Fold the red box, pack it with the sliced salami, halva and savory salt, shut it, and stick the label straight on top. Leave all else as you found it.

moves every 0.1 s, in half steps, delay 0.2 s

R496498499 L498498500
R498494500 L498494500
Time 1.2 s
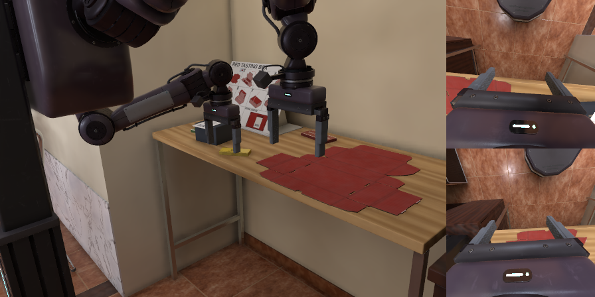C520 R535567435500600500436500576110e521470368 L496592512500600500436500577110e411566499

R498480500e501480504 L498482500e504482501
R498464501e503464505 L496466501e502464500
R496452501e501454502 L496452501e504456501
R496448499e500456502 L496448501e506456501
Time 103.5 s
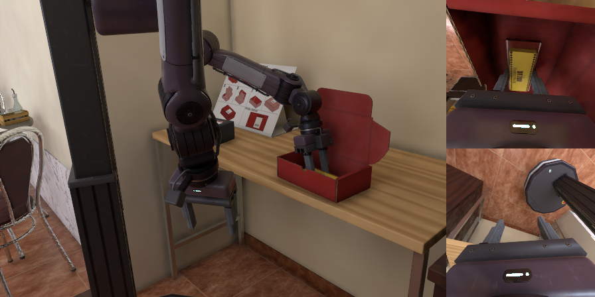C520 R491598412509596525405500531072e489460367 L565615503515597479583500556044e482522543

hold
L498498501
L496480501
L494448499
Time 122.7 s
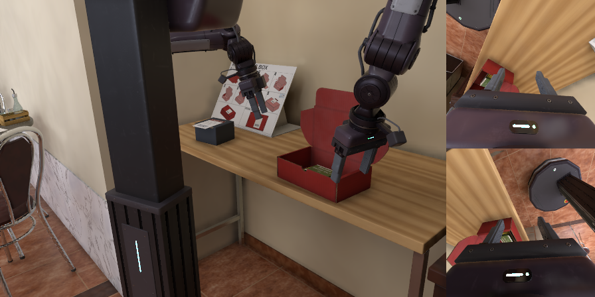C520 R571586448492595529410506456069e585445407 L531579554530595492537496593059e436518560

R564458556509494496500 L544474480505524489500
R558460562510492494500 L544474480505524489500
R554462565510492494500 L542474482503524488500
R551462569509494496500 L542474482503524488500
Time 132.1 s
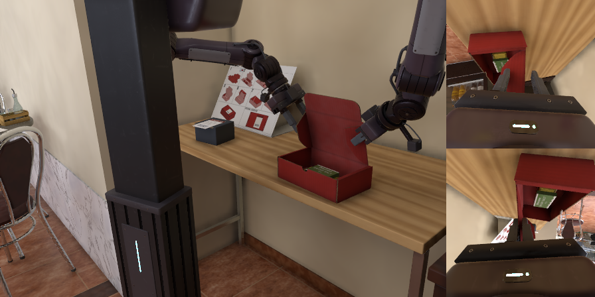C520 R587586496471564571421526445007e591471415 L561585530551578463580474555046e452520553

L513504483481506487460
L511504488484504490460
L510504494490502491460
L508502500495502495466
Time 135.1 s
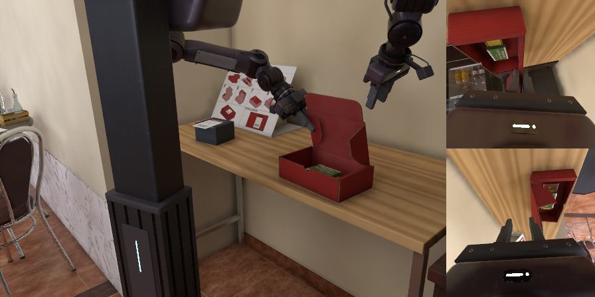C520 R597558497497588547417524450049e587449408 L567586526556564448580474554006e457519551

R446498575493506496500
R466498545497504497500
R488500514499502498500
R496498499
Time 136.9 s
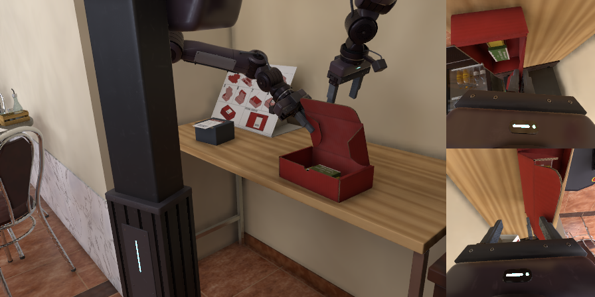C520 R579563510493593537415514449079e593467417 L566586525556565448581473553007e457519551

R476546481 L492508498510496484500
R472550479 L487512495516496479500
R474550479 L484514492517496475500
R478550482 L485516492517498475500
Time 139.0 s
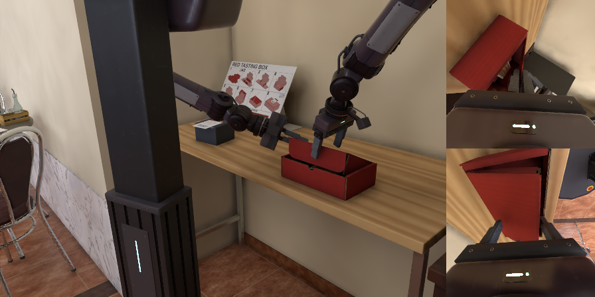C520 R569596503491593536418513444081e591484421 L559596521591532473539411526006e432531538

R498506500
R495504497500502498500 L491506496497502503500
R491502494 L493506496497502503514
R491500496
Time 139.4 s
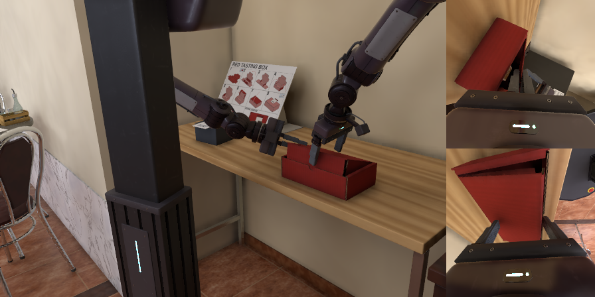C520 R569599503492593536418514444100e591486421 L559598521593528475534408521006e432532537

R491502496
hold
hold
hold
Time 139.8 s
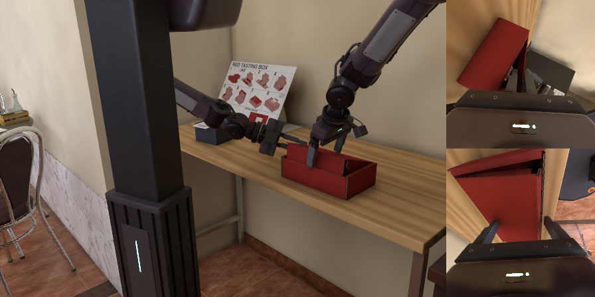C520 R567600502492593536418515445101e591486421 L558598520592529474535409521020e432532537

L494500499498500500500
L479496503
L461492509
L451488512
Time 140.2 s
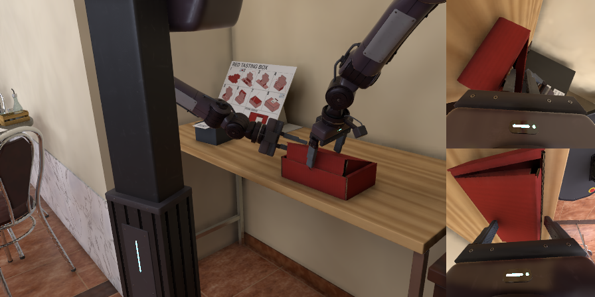C520 R567600502492593536418515445100e591486421 L558598520592529474535409522020e431532538

L451486514
L438484517
L430484517
R497506497 L454488511
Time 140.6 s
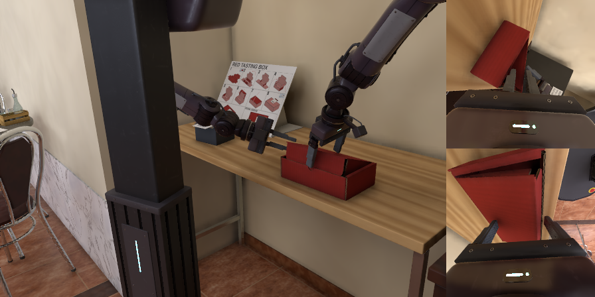C520 R567600502492593536418515445100e591486421 L547596523592529474535409522020e419529541

R495512495 L484494504
R493518494
R495518495 L500500500
R495514497
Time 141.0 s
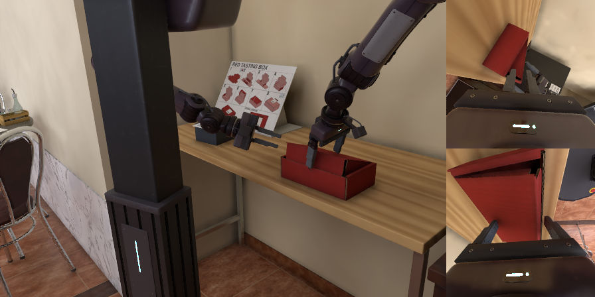C520 R567601501493593537418516445101e590487421 L539594526592529474535409522020e414528542

R497512497
R497510497
R497510497
hold
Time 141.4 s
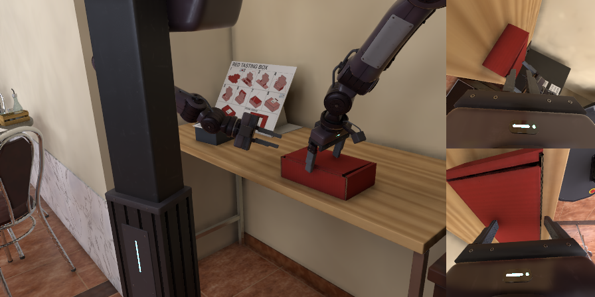C520 R566604501492593537418515445100e590488422 L539594526592529474535409522020e414528542

hold
hold
R497480497 L466500529504496499500
R501458496498500501460 L436502556507492496500
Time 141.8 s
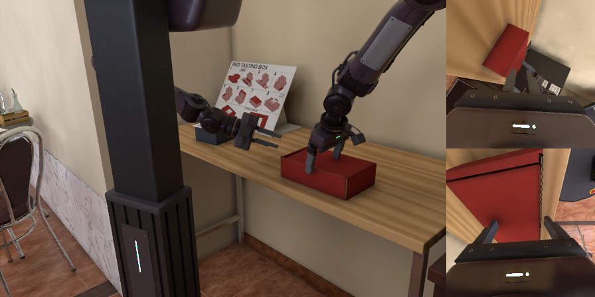C520 R566604501493593537418515445101e590489422 L539594526592529474535409522020e414528542

R523452491497498503460 L423502567508490494500
R545464478493494504460 L425500568508490494500
R564476485492492506460 L427502568510490494500
R569484495492492506460 L429504569510490494500
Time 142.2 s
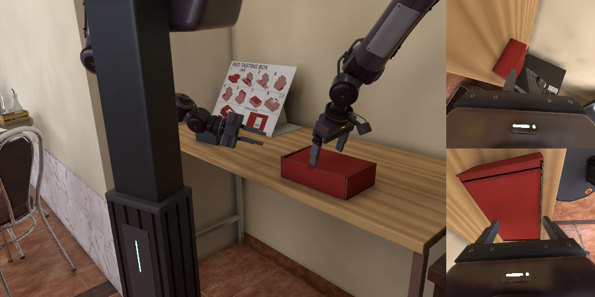C520 R571596498490594534419512443081e592481419 L525595539595527482531407519020e402523544

R569478497492494506460 L429504569508490494500
R557472494492494506468 L429502569508490494500
R533478494495496503500 L427502566510490494500
L425502568510490494500
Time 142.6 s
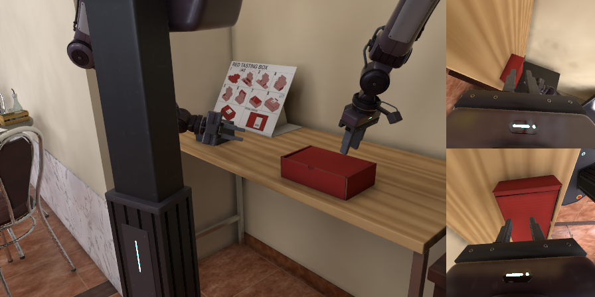C520 R586591497484595527422504438023e593477420 L509596555597524491525404515020e394518544

L426502566508490494500
L427504566508490494500
L427504566509490496500
L426504566509490496500
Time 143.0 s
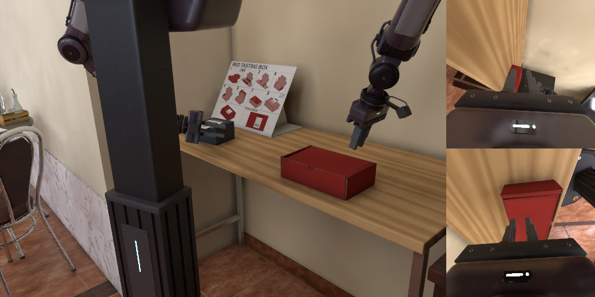C520 R587590497483595527422504437020e593477420 L493596570598520500520403510020e389515544

L426504564508490494500
L426502564508490494500
L427502568510490494500
L431504569509490496500
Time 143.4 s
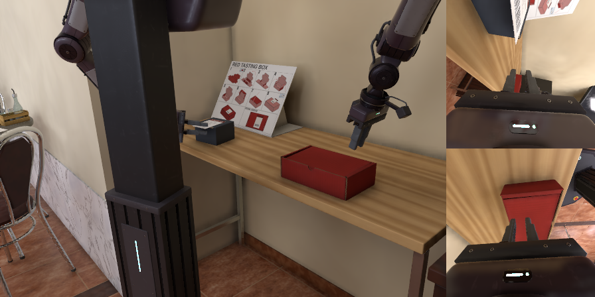C520 R587590497483595527422504438020e593477420 L477597585598517508516401505020e387514543

L438504573505494497500
L448502574
L470500546
hold
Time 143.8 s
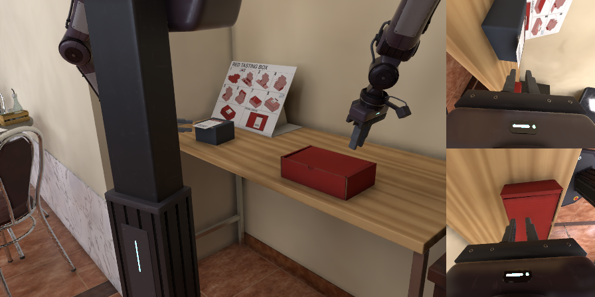C520 R587590497483595526422504438020e593477420 L463598601598514513514401502020e392516545

hold
hold
hold
hold
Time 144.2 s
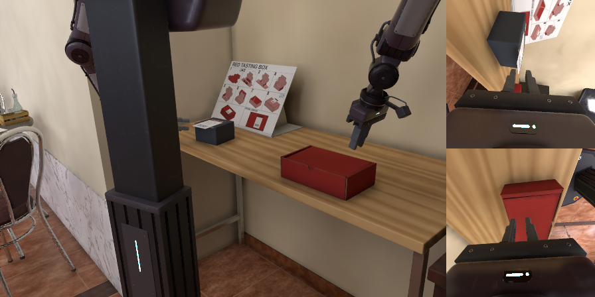C520 R587590497483595527422504438020e593477420 L462598603598514513514401502020e393517546

R500500500 L500500500
R502500500
L500498498
hold
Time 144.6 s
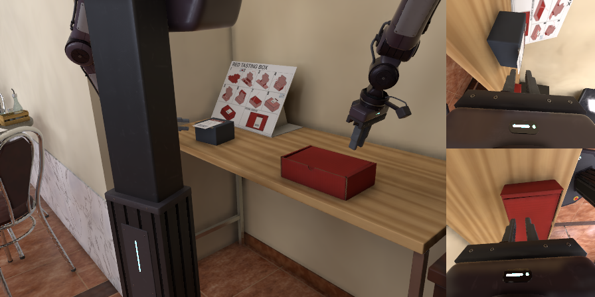C520 R588591497483595526422504438020e593477420 L462598603598514513514401502020e394517546

hold
L499500498
L508502500
L524506502
L534508503
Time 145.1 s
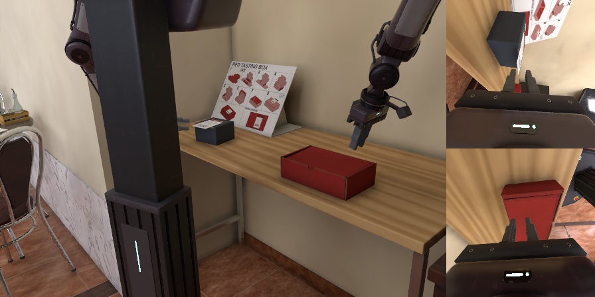C520 R588590497483595527422504438020e593477420 L463598603598514513514401502020e394517546

L537510501
L534508503
L529504501
L518502501
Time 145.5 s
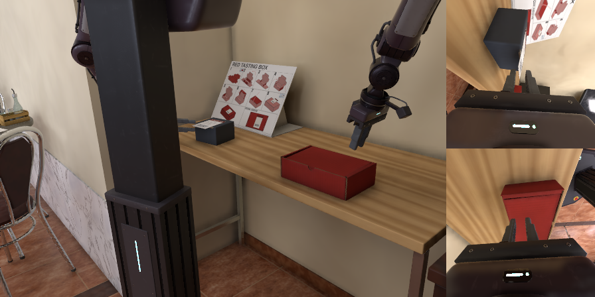C520 R588591497483595526422504438020e593477420 L470600604598514513514401502020e400519547

hold
hold
L499498498500500500480
hold
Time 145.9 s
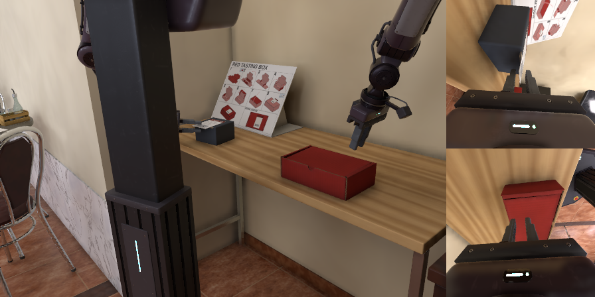C520 R588590497483595527422504438020e593477420 L474601604598514513514401502020e401520548

hold
hold
hold
hold
hold
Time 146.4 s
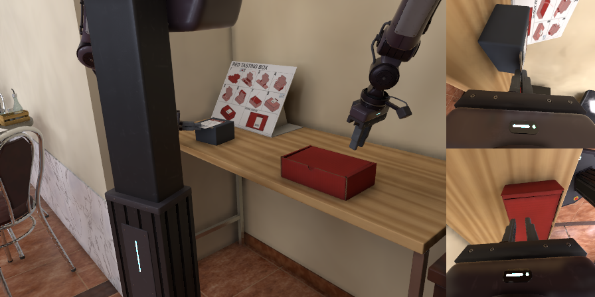C520 R588590497483595527422504438020e593477420 L474601604598514513513401502001e401520547

L493496494
L488488489
L484482483
R497498497 L484476483
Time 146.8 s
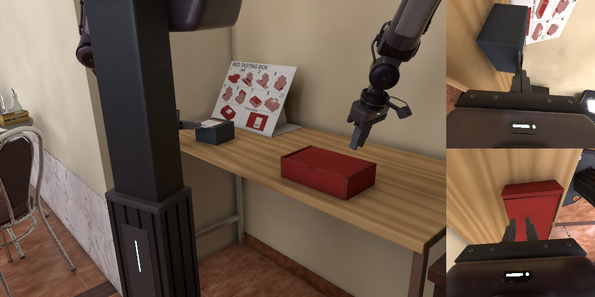C520 R588591497483595526422504438020e593477420 L473600603598514513513401503000e398519547

L480466481
L479454478
L477450476
L479452476
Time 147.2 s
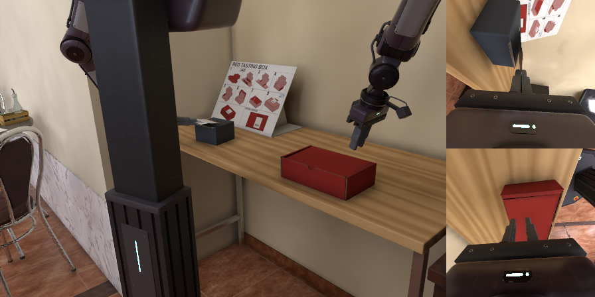C520 R588591497483595526422504438020e593477420 L469592599598514513514401502000e387512545

L486470484
hold
hold
hold
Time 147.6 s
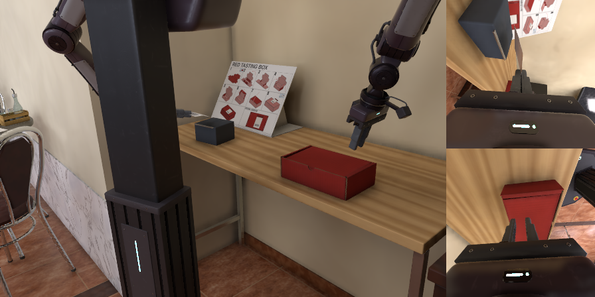C520 R588590497483595527422504438020e593477420 L466586596598514513514401502000e380507543

L529488466500502498500
L560478433
L572480419500502500500
L574486422500504500500
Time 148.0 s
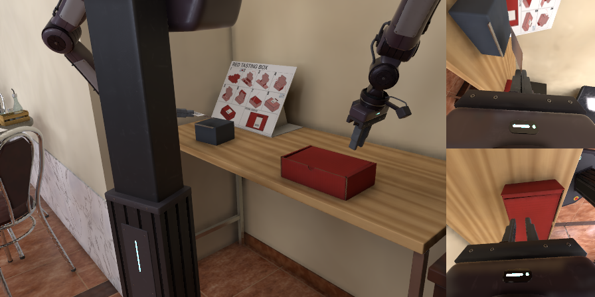C520 R588590497483595526422504438020e593477420 L473584589598513512513401502000e379506542

L577492425500504500500
L576496427500504500500
L574498426
L575498424500502500500
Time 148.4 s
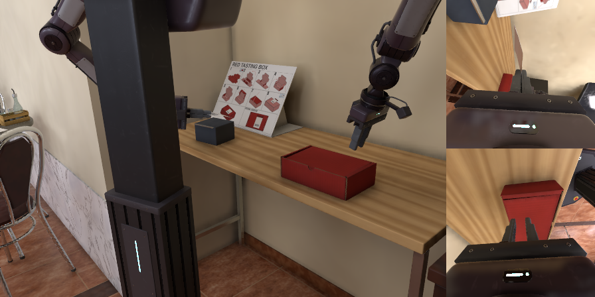C520 R588591497483595526422504438020e593477420 L490582572599514510514401502000e380508541

L575498424500504500500
L574498426
L574498426500504500500e535534492
L577498425e539536491
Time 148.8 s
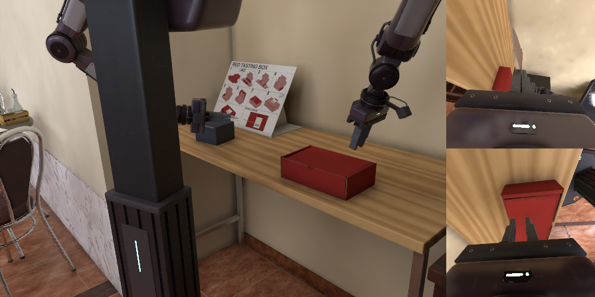C520 R588591497483595527422504438020e593477420 L507582556599514508514401501000e386515538

L576498427500502500500
L574498426500504500500
L573500426
L573500426500502500500
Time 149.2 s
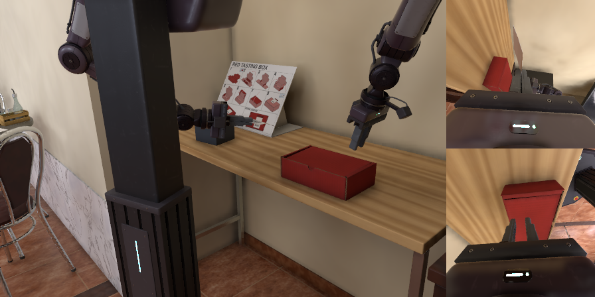C520 R588591497483595527422504438020e593477420 L524582539599514505514401501000e395524534

L573502426500504500500
L574502428
L574504428500502502500
L574504426500504502500
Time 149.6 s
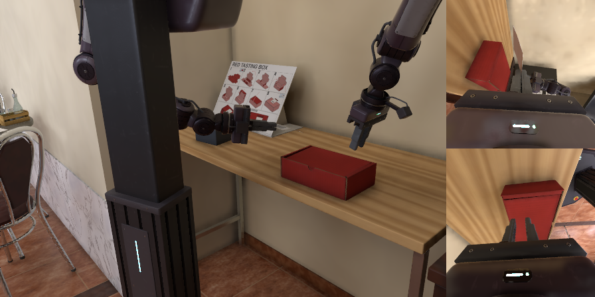C520 R588591497483595527422504438020e593477420 L541582523599513503513401501000e408532528

L574504426
L574504428500502500500
L572506427500502500500
L569506433500504500500
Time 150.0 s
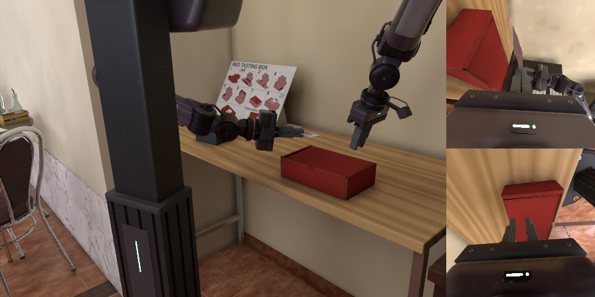C520 R588591497483595527422504438020e593477420 L559584507599514501514401500000e424536519

L541502459
L510500486
L494500500
hold
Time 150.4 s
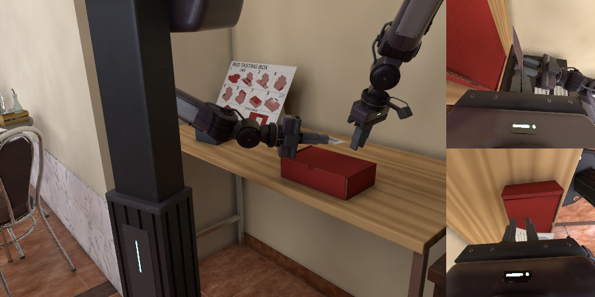C520 R588591497483595527422504438020e593477420 L569585497599514499514401500000e435537513

hold
hold
L498522500
R495500503 L494542500500498500500
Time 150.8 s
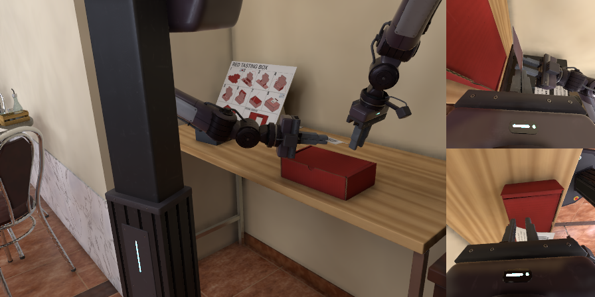C520 R588591497483595527422504438020e593477420 L568585497599514499514401500000e434537513

R477502527 L490542498
R459510549500498500500e504534532 L487536495
R457534547e500550539 L489530495
R470552536e495554536 L491528496
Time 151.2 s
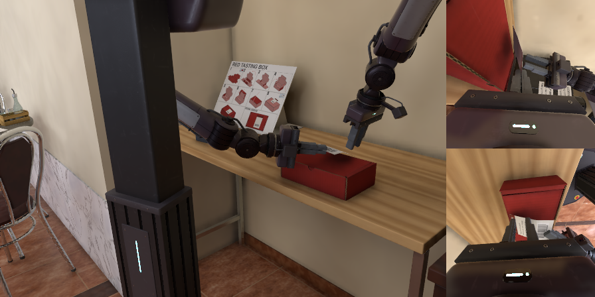C520 R583592502483595526422504437020e593481424 L567594497599514500514401500000e438537511

R482538516 L494522492
R493512502 L494518492
R497510495 L495512495
R497516497 L496506499
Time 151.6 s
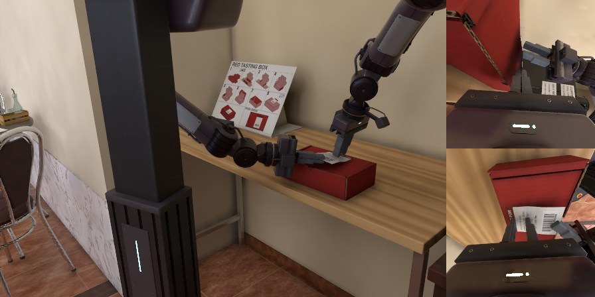C520 R580600507483595526423504437020e593489429 L566599496599514500514401500000e441536508

R498514501
R498510501 L498498501500500500510
L498496501500500498509
R498508501500500498500
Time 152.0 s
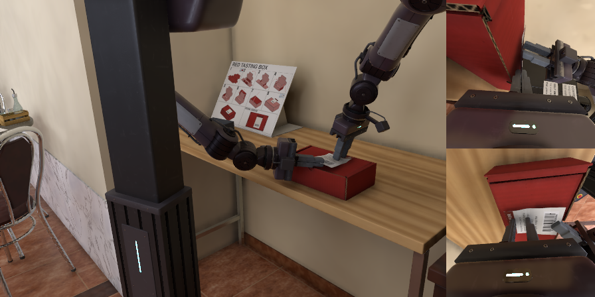C520 R580602507483595526423503437020e592490429 L566600496599514500514401500000e442536508

hold
hold
L486500498
L473498499
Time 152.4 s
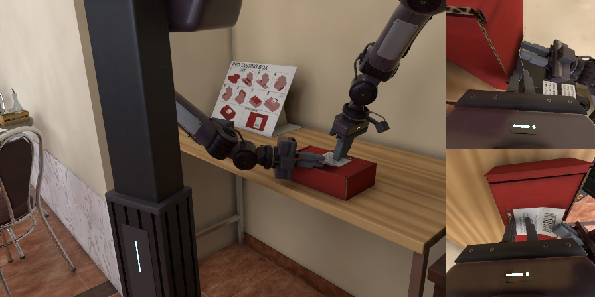C520 R580602507483595526423504437020e592490429 L566600496599513500513401500008e442536508

L467498500
R498504501 L465496499
R498492501 L449486499
R492480498 L430474501
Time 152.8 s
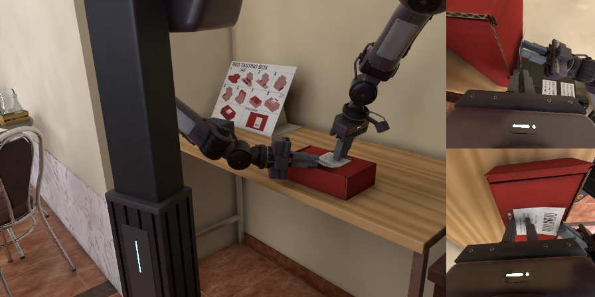C520 R580602507483595526423504437020e592490429 L560599496599514500514401500009e435537510

R476480481 L419470500
R454490462 L422470497
R445496455 L452482496
R451500459
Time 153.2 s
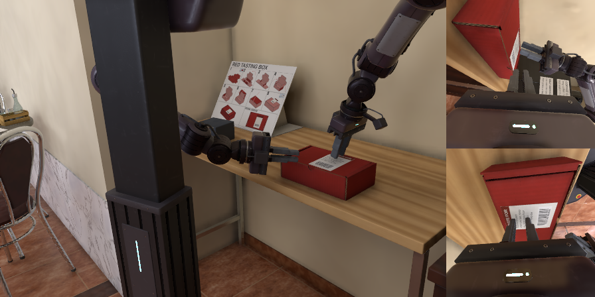C520 R575599503483595526423504437020e592487426 L544594496599514500514401500009e417536514

R471512476 L502498500
R492522492
R498518500
R496510499
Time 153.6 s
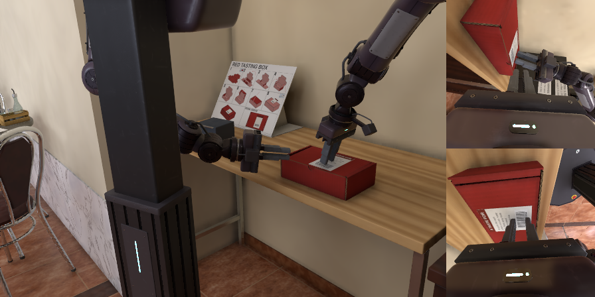C520 R569602498483595526423504437020e592487423 L543593496599514500514401500009e416536514

R496506499
hold
hold
hold
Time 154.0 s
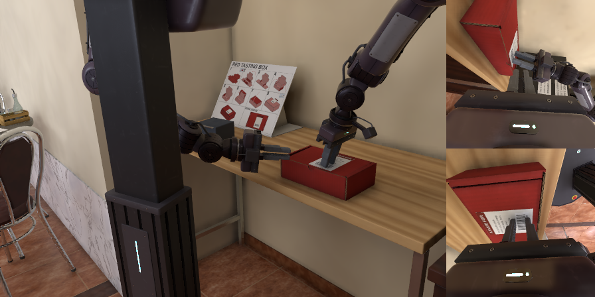C520 R569603498484595527423504437020e591487424 L542593496599514500514401500009e416536514

R497462495 L495492497500500500515
R499422487500500500516 L487486493500500500528
R509412465 L483484487
R514424437500500500530 L483484487500500500540
R520432422 L486482488500500500528
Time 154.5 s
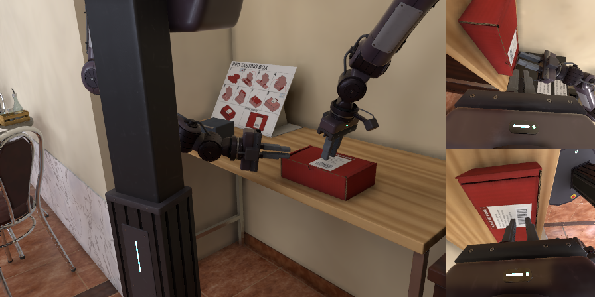C520 R569592496483595527423504437020e592476419 L541591495599514500514401500015e413535514

R522442423 L488484491
R514466452 L491490494
hold
R498498500
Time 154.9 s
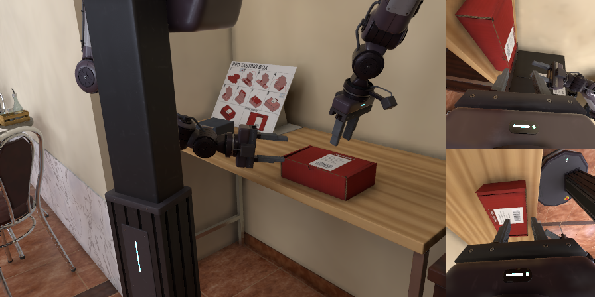C520 R574579480484595526422504437050e590456412 L539588493599514500514401500050e410534514

hold
hold
hold
hold
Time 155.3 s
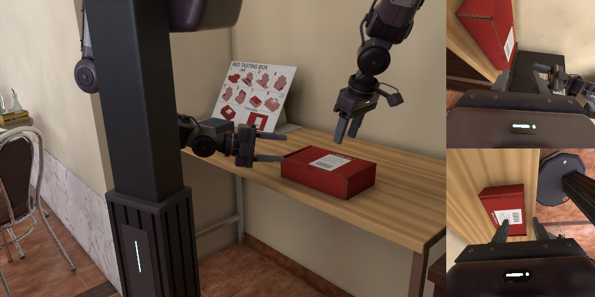C520 R574578480483595526422504437050e590456412 L539588493599514500514401500050e410534514

hold
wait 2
R496498499 L496500499
hold
hold
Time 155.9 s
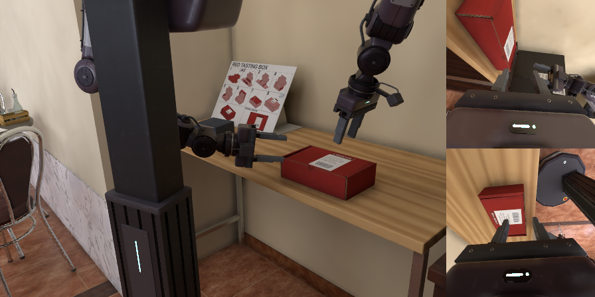C520 R574578479483595526423504437050e590456412 L539588493599514500514401500050e410534514

hold
hold
hold
hold
